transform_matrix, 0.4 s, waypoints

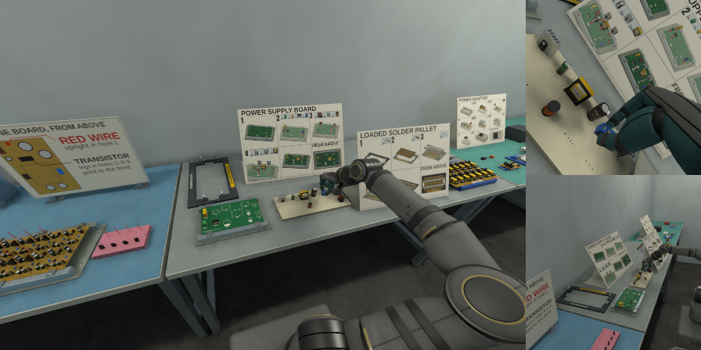R 465 -230 63, 9 -6 -99, 99 15 8, 2, tips 13 28 105, 13 48 106, 5 37 57. Base. Camera 23 135 529, 78 -21 -59, -26 -97 0
matrix: -0.144 0.985 0.093 0.465 0.987 0.150 -0.060 -0.230 -0.073 0.083 -0.994 0.063; gripper: 0.002; thumb: 0.013 0.028 0.105; index: 0.013 0.048 0.106; middle: 0.005 0.037 0.057
base: 0.000 0.000 0.000

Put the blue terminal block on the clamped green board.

matrix: -0.644 0.703 0.300 0.498 0.715 0.694 -0.091 -0.116 -0.272 0.156 -0.950 0.079; gripper: 0.000; thumb: 0.014 0.035 0.103; index: 0.015 0.040 0.104; middle: 0.005 0.037 0.054
